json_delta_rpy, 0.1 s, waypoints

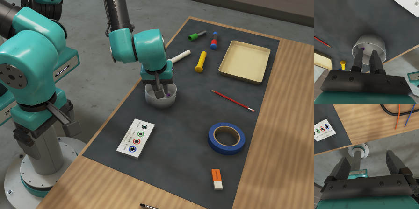R 596 -320 232, 0 0 -100, 0 -100 0, 94. L 650 91 83, 9 24 -97, -91 -37 -18, 21. Camera 980 -569 723, -33 64 -70, 87 49 3

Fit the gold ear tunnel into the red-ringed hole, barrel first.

{"right": {"position": {"x": -0.3, "y": 0.1, "z": 0.1}}, "left": {"position": {"x": -3.8, "y": 23.7, "z": -0.1}, "rotation": {"roll": 1.2, "pitch": -0.5, "yaw": -0.4}}}
